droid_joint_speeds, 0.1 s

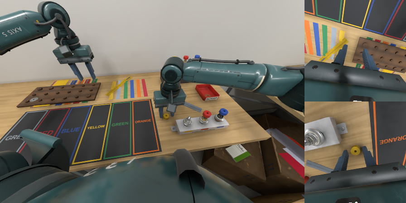R joints 95 10 -94 98 94 -87 64, 392 31 29, 0 -1 -100, -40 92 -1, 40. L joints 125 73 -110 100 -78 101 -128, 417 404 142, 1 -1 -100, -42 91 -1, 43. Torso joints 253. Base. Head 15 45. Camera 108 21 384, 68 18 -71, 26 -97 0

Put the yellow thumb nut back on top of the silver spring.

[-0.06, -0.01, -0.05, 0.00, -0.07, 0.05, 0.01, 0.64, 0.00, 0.00, 0.00, 0.00, 0.00, 0.00, 0.00, 0.61, 0.000, 0.000, 0.000, 0.00, 0.00, 0.00]
